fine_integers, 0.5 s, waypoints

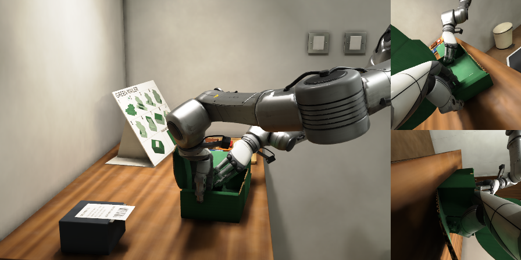R 633 -109 26, 75 5 -66, 2 99 10, 0, tips 17 42 133, 24 55 136, 5 56 134, -11 57 131. L 648 111 72, 1 0 -100, 7 100 0, 39, tips 14 -24 134, 25 -78 135, 6 -80 135, -11 -78 132. Base. Camera 538 1118 463, 12 -97 -22, -99 -13 -1
63305,-10891,2579,711,22888,1075,0,1720,4191,13326,2412,5455,13554,533,5580,13421,-1078,5693,13087,64825,11050,7196,1111,31332,62,3875,1419,-2403,13425,2531,-7825,13511,650,-7972,13539,-1081,-7829,13176,0,0,0

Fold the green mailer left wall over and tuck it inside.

63293,-11060,1287,745,23020,1028,0,2015,6866,12135,2084,3771,12779,538,4885,13080,-1076,5497,13005,63234,13757,8775,1125,31383,61,3720,1412,-2416,13425,2431,-7725,13511,649,-7743,13538,-1083,-7815,13176,0,1,2
